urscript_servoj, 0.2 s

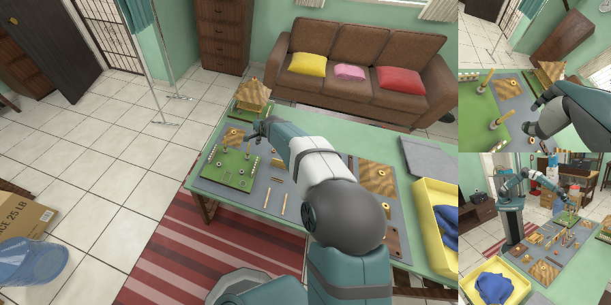R joints -74 47 75 19 -2, 243 692 190, 3 4 -100, 25 97 4, 15, tips 15 26 124, 15 68 126, 7 43 71. Torso joints 655. Base. Head 72 54. Camera -37 242 803, 19 55 -81, 95 -32 0
servoj([-1.2930, 0.8163, 1.3122, 0.3238, -0.0360])
rq_move(215)
set_thumb([0.015, 0.026, 0.124])
set_index([0.015, 0.068, 0.126])
set_middle([0.007, 0.043, 0.071])
set_torso([0.655])
set_base([0.000, 0.000, 0.0000])
set_head([1.2480, 0.9487])

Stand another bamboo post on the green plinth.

servoj([-1.2204, 0.8232, 1.2930, 0.3309, -0.0249])
set_thumb([0.015, 0.025, 0.124])
set_index([0.015, 0.068, 0.125])
set_middle([0.007, 0.043, 0.073])
set_base([0.000, 0.000, -0.0001])
